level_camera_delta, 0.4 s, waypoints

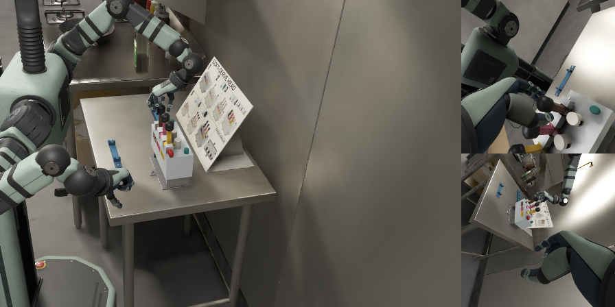R -187 837 1012, 33 93 19, 23 -28 93, 28, tips 13 11 104, 13 67 106, 5 37 62, -8 34 55. L -148 868 1533, 1 100 1, 100 -1 9, 33, tips 12 -16 105, 20 -62 106, 5 -63 105, -9 -35 48. Base. Camera 1954, 6 56 83, 99 -10 0

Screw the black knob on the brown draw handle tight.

R500499502500500500501t500500500i500499500m500500499r500500500 L499501503499403500501t500501500i500499500m500500500r500502506 B500500500
